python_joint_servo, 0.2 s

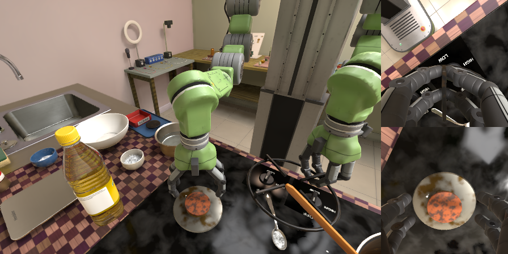R joints -21 21 47 35 133 130 23, 582 -9 59, 0 0 -100, -65 76 0, 92, tips 18 -54 147, 18 54 147, -18 54 147, -18 -54 147. L joints 1 -50 88 74 115 151 -8, 369 213 72, -5 3 -100, 55 84 0, 0, tips 19 6 146, 18 -9 146, -18 -5 145, -18 5 146. Torso joints 795. Base. Camera 797 192 444, -59 -58 -56, -68 74 -5
right.servo_j([-0.358, 0.363, 0.820, 0.618, 2.327, 2.265, 0.404])
right.gripper.move(0.092)
right.move_thumb(0.018, -0.054, 0.147)
right.move_index(0.018, 0.054, 0.147)
right.move_middle(-0.018, 0.054, 0.147)
right.move_ring(-0.018, -0.054, 0.147)
left.servo_j([0.022, -0.881, 1.530, 1.300, 2.009, 2.640, -0.140])
left.gripper.move(0.000)
left.move_thumb(0.019, 0.006, 0.146)
left.move_index(0.018, -0.009, 0.146)
left.move_middle(-0.018, -0.005, 0.145)
left.move_ring(-0.018, 0.005, 0.146)
torso.move(0.795)
base.move(0.000, 0.000, 0.000)

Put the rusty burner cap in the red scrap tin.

left.servo_j([0.028, -0.881, 1.519, 1.317, 2.023, 2.635, -0.138])
left.move_thumb(0.018, -0.017, 0.133)
left.move_index(0.018, 0.025, 0.125)
left.move_middle(-0.018, 0.024, 0.126)
left.move_ring(-0.018, -0.026, 0.125)
